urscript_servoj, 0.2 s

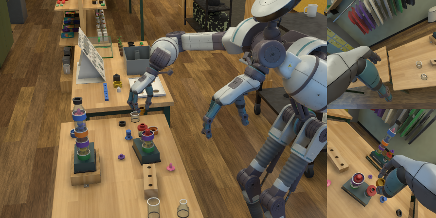R joints 86 66 -60 127 51 -76 55, 650 -261 240, 0 0 -100, 100 6 0, 28, tips 22 33 153, 33 81 154, 9 82 154. L joints 102 75 -44 110 77 -89 30, 662 458 503, 1 0 -100, -100 0 -1, 119, tips 22 14 152, 30 -130 154, 6 -130 154. Torso joints 450. Base. Camera 1311 1374 1123, -38 -81 -45, -90 43 -1
servoj([1.4931, 1.1579, -1.0521, 2.2190, 0.8965, -1.3265, 0.9686]) # right
rq_move(196) # right
set_thumb([0.022, 0.033, 0.153]) # right
set_index([0.033, 0.081, 0.154]) # right
set_middle([0.009, 0.082, 0.154]) # right
servoj([1.7794, 1.3120, -0.7756, 1.9159, 1.3493, -1.5557, 0.5162]) # left
rq_move(0) # left
set_thumb([0.022, 0.014, 0.152]) # left
set_index([0.030, -0.130, 0.154]) # left
set_middle([0.006, -0.130, 0.154]) # left
set_torso([0.450])
set_base([0.000, 0.000, 0.0000])

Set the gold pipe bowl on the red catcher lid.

servoj([1.4798, 1.1673, -1.0542, 2.2185, 0.8848, -1.3145, 0.9747]) # right
rq_move(227) # right
set_thumb([0.022, 0.040, 0.152]) # right
set_index([0.034, 0.079, 0.154]) # right
set_middle([0.008, 0.078, 0.153]) # right
servoj([1.7800, 1.3119, -0.7756, 1.9157, 1.3489, -1.5566, 0.5157]) # left
set_base([0.000, 0.000, -0.0003])
